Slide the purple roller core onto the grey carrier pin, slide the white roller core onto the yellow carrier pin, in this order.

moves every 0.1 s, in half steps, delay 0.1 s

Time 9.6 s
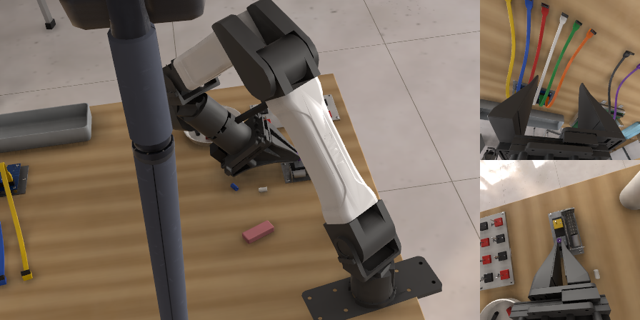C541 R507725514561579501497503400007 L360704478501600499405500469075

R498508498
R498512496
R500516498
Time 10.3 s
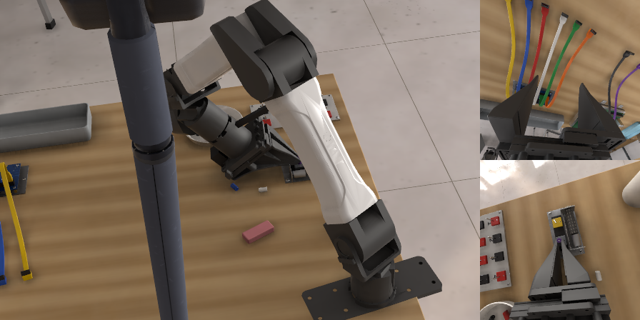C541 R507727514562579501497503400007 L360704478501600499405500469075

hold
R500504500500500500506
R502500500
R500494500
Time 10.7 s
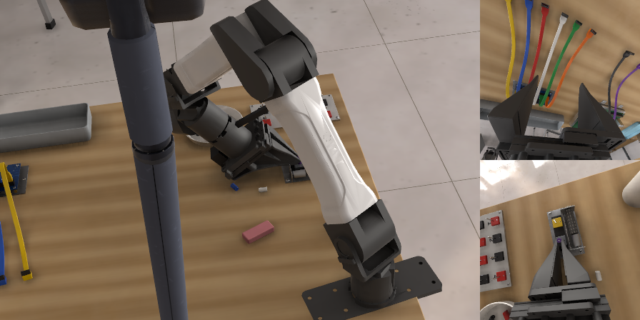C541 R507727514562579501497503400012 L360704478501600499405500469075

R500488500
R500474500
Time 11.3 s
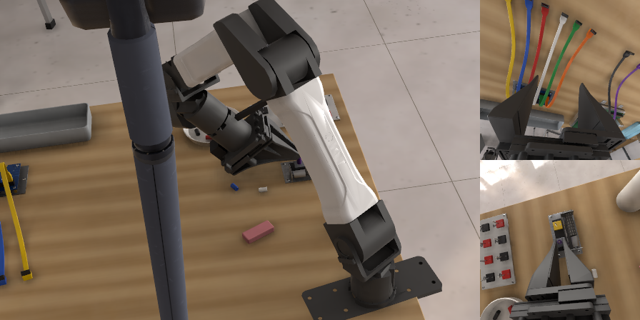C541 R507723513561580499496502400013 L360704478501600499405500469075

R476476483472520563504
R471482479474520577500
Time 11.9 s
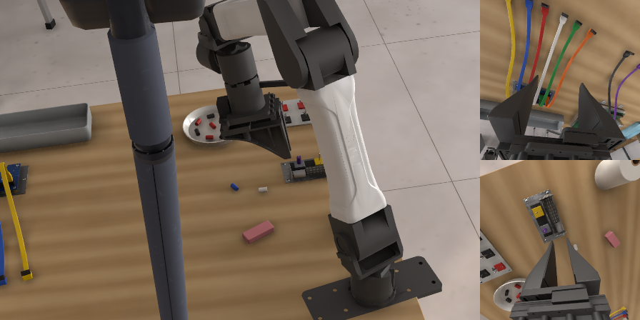C541 R502718509513596476487478403023 L360704478501600499405500469075

R469504475510506588500
R471508477520504587500
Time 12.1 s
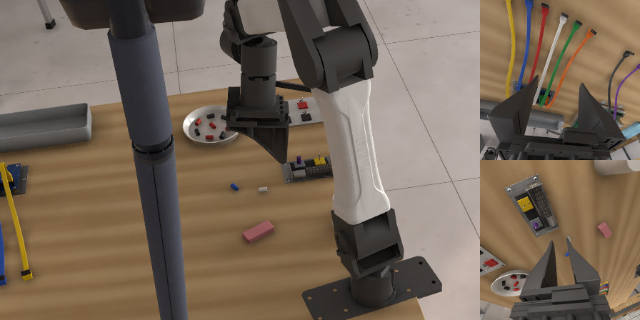C541 R498718506481595474492472404023 L360704478501600499405500469075

R473508479526504583500
R476510481528502575500
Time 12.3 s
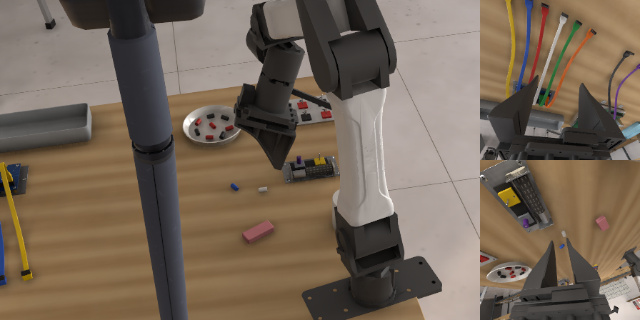C541 R496719504457587478497475403023 L360704478501600499405500469075

R480512483528502561500
R486512488523502543500
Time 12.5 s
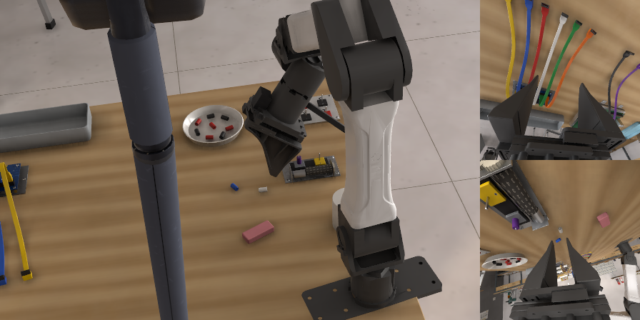C541 R494720502437576486501482402023 L360704478501600499405500469075

R490510494515502528500
R494506498510502516500
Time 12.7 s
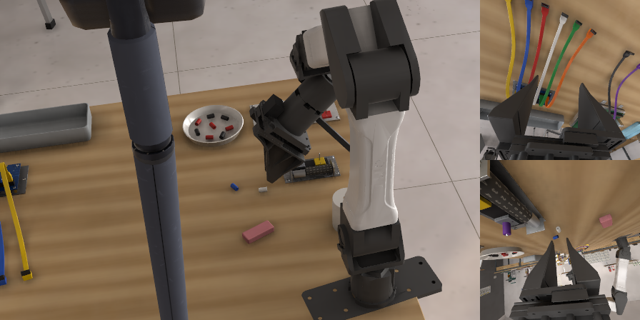C541 R492721501427567491503490401023 L360704478501600499405500469075

R498502500
hold
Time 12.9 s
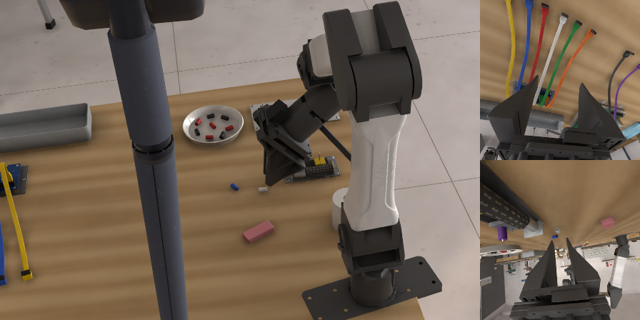C541 R492722501423563493503493400023 L360704478501600499405500469075

hold
R492510498500500502496
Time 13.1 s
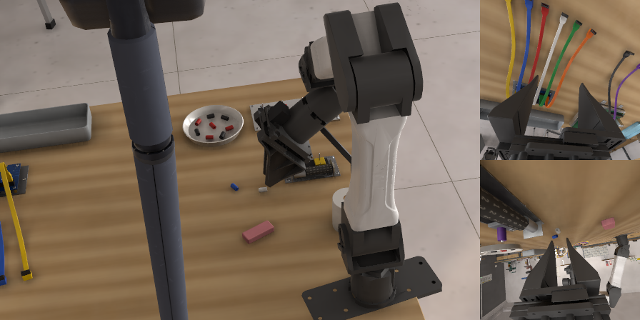C541 R492722501422563494503493400023 L360704478501600499405500469075

R484520498498498502500
R484528496498498500496
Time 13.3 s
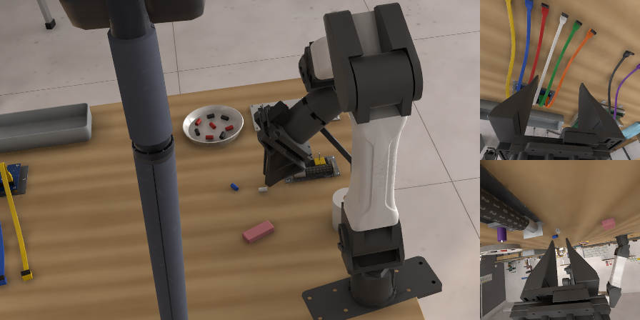C541 R492722501422563494503493400022 L360704478501600499405500469075

R486528496498498500500
R492524494
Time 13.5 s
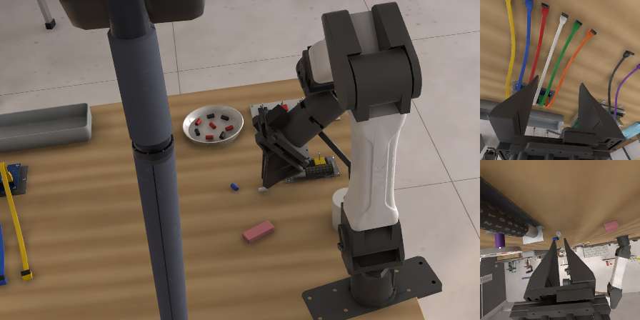C541 R490724501422562493503493400015 L360704478501600499405500469075

R498518496498500500500
R500512496
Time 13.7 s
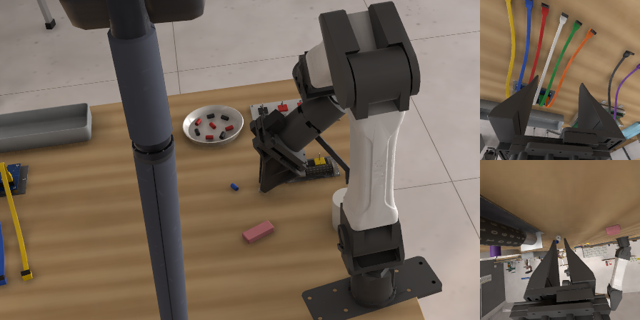C541 R489726500422562493504493400015 L360704478501600499405500469075

hold
R498506496498500500496
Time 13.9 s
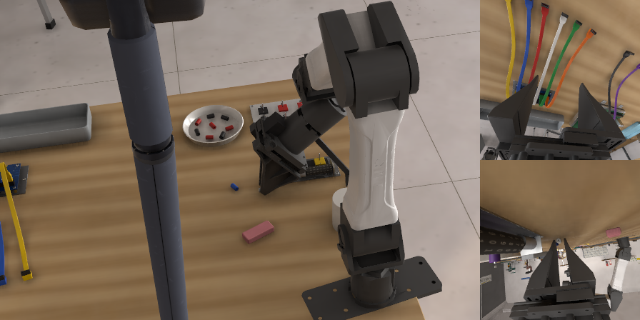C541 R489727500422562493503493400015 L360704478501600499405500469075

hold
hold
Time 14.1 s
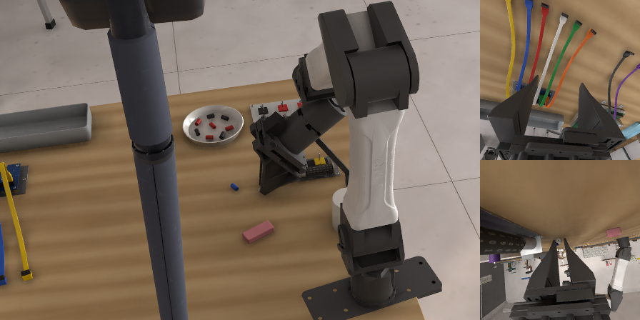C541 R489727500422562493503493400015 L360704478501600499405500469075

R500506494498500500497
hold
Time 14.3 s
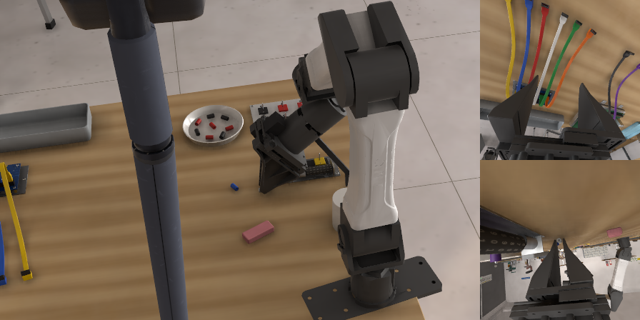C541 R489727500422562493503493400011 L360704478501600499405500469075

R498506494498500500497
hold
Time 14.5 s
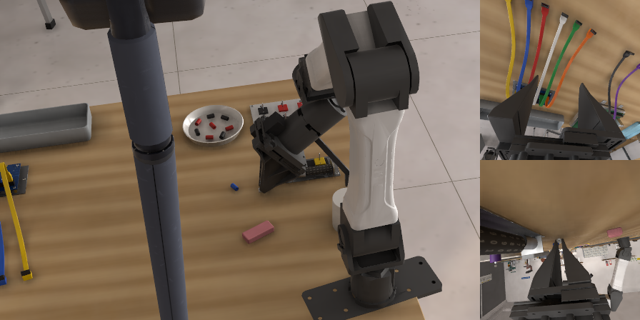C541 R489727500422562493503493400007 L360704478501600499405500469075

R502506494496500498500
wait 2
R504492496484508496500
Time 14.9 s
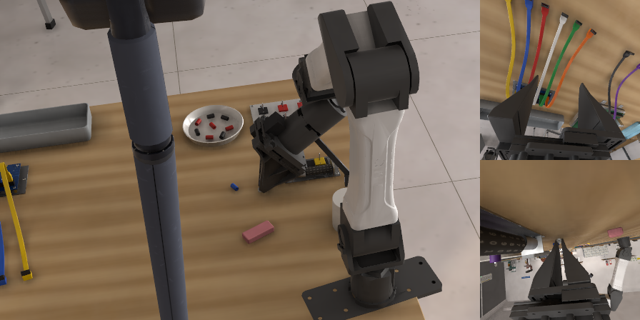C541 R489727501422562493503493400007 L360704478501600499405500469075

R510478498472520491500
R516464506454536487500
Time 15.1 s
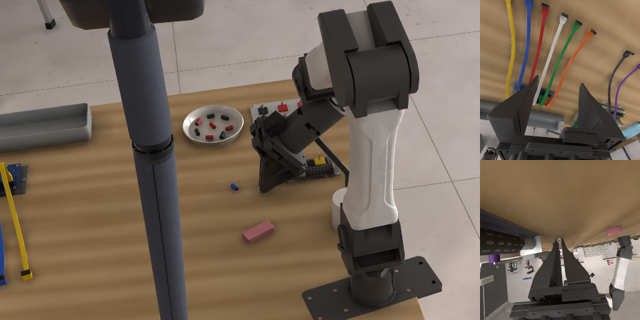C541 R489726500422562493500489401007 L360704478501600499405500469075

R524460517442550484500
R529462525432558482500
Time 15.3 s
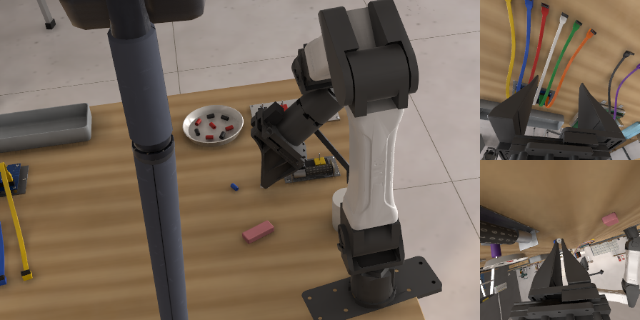C541 R491723501424564492489476404007 L360704478501600499405500469075

R533468525430560482500
R535474525430562482500
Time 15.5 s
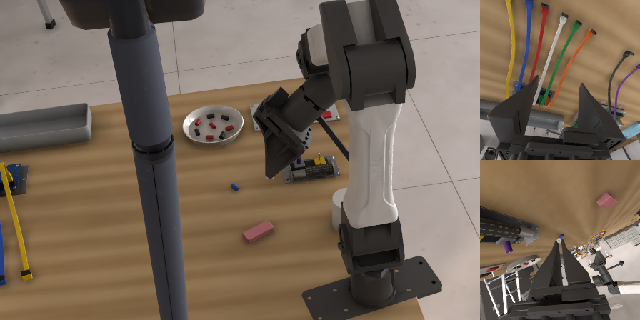C541 R493720503426567493471459414007 L360704478501600499405500469075

R537480525430564482500
R539484529432564482500
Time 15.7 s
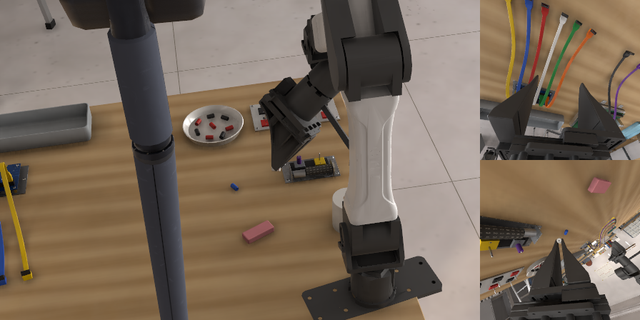C541 R496718505428569492454444431007 L360704478501600499405500469075

R541488529432564482500
R541492529432564482500
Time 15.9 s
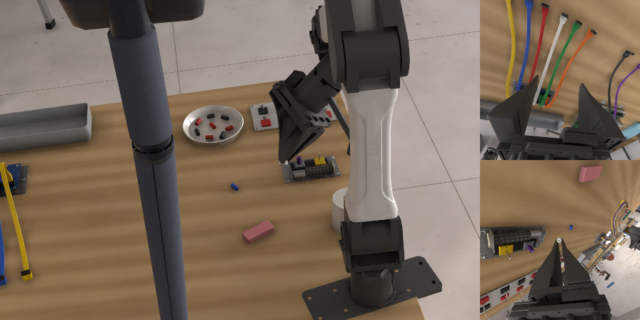C541 R499716507430571491440435453007 L360704478501600499405500469075

R541496527432564482500
R539498527432566482500
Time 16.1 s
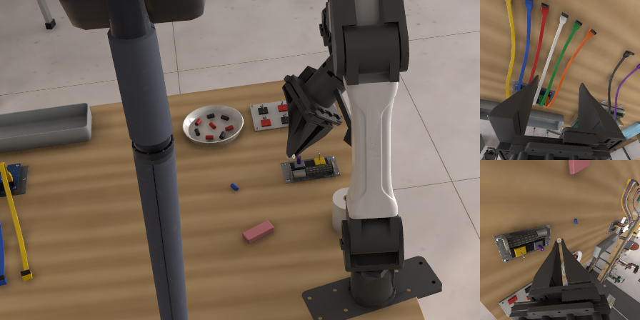C541 R503716510432573490430432479007 L360704478501600499405500469075

R539498527432566482500
R539498525432566482500
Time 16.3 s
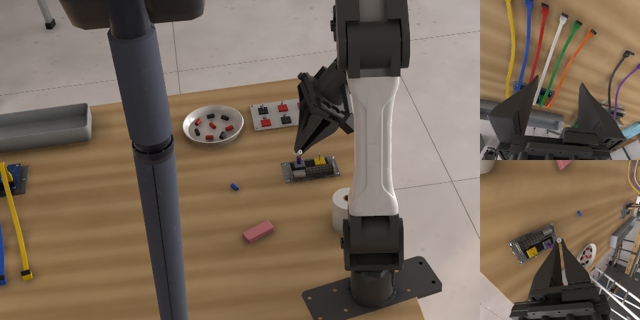C541 R505716512434574489426433500007 L360704478501600499405500469075

R539500525434564482500
R537502523435564480500
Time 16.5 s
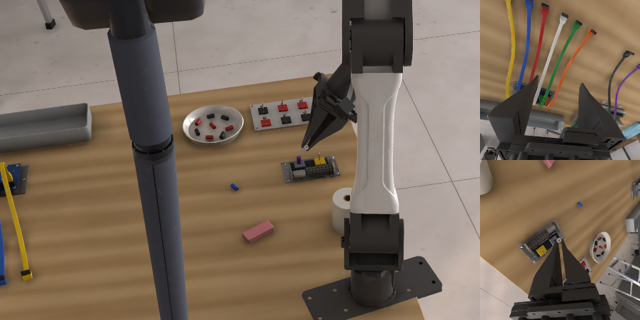C541 R509715514436575486426442534007 L360704478501600499405500469075

R535504521435566480500
R532510519433566480500
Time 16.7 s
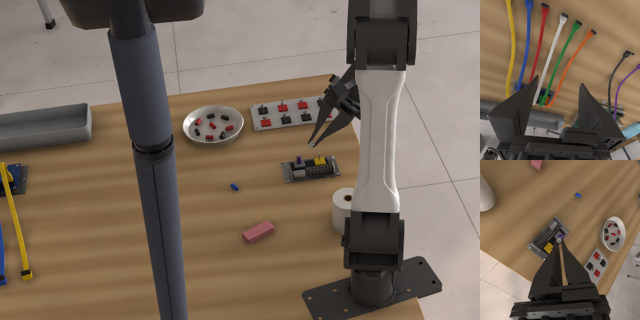C541 R512715516437576484431455557007 L360704478501600499405500469075

R530514517435566480500
R524516513440558482500
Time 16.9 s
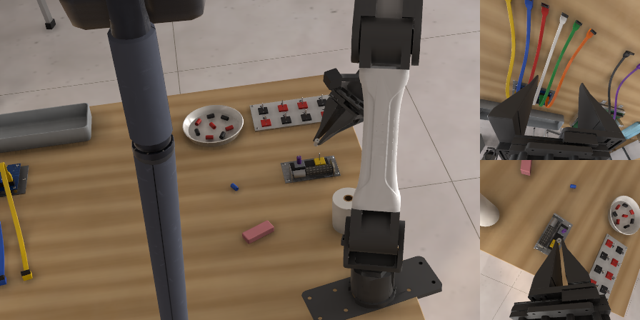C541 R515716518438576481443472577007 L360704478501600499405500469075

R518516508450548485500
R510514504462536489500
